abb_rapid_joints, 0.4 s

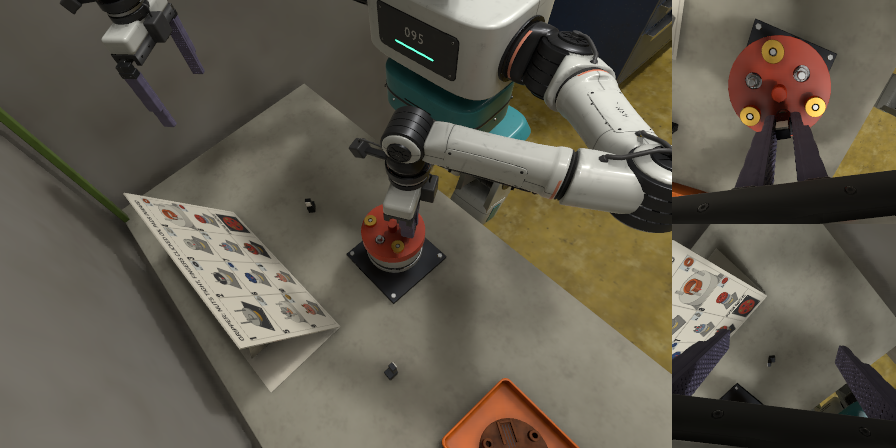R joints 127 22 -105 50 -63 111 -97, 541 -225 362, 0 0 -100, -82 -58 0, 128. L joints 112 52 -98 119 -73 92 4, 379 206 164, 0 0 -100, -89 -47 0, 18. Torso joints 368. Base. Camera 654 481 866, -22 -47 -86, -74 65 -16
T_ROB_R: MoveAbsJ [126.8,22.3,-105.4,50.0,-63.0,111.1,-96.9], vmax, fine, tool0;
T_ROB_R: g_MoveTo 128.0;
T_ROB_L: MoveAbsJ [112.3,52.1,-98.2,119.4,-73.5,91.7,4.3], vmax, fine, tool0;
T_ROB_L: g_MoveTo 17.6;
Set_torso [367.9];
Set_base [0.0,0.0,0.0];

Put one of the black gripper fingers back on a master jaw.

T_ROB_R: MoveAbsJ [126.8,22.3,-105.4,50.1,-63.0,111.1,-96.9], vmax, fine, tool0;
T_ROB_L: MoveAbsJ [111.1,52.3,-98.7,119.9,-74.8,90.7,4.4], vmax, fine, tool0;
T_ROB_L: g_MoveTo 0.0;
